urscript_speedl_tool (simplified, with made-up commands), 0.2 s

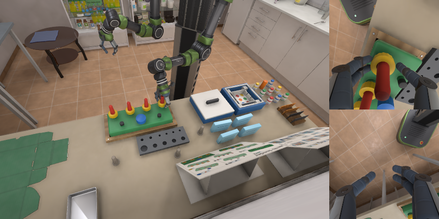R -361 602 1000, 0 100 0, 99 0 -15, 37, tips 0 -28 146, 12 27 147, -12 26 147. L 14 716 634, -1 100 0, 59 1 -81, 53, tips 0 35 145, 12 -34 147, -12 -35 147. Base. Camera 814, 3 78 63, 100 -4 0

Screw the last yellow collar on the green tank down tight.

right: speedl(in_tool([0.000, 0.000, 0.000, 0.00, 0.00, 0.00]), a=5)
right: rq_move(179)
right: set_thumb([0.000, 0.000, 0.000])
right: set_index([0.000, 0.000, 0.000])
right: set_middle([0.000, 0.000, 0.000])
left: speedl(in_tool([0.000, 0.004, 0.003, -0.01, 0.00, -1.01]), a=5)
left: rq_move(167)
left: set_thumb([0.000, -0.027, 0.000])
left: set_index([0.000, 0.025, 0.000])
left: set_middle([0.000, 0.025, 0.000])
set_base([0.000, 0.000, 0.00])
